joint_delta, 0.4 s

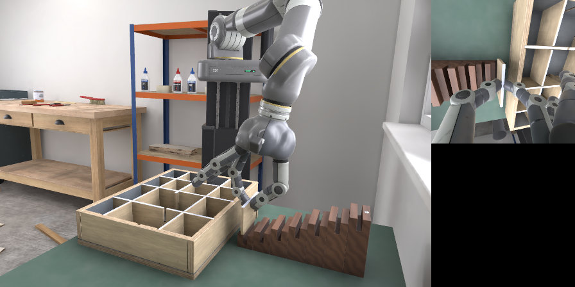R joints -37 80 -47 64 25 70 83, 708 107 98, -7 -20 -98, -31 -93 21, 0, tips 0 -14 175, 30 113 166, 0 8 177, -30 110 169. Torso joints 914. Camera 1328 99 332, -98 -11 -19, -11 99 3

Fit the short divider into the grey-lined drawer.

R522451479521476531448500t500526487i500487508m500463476r500496503 T499
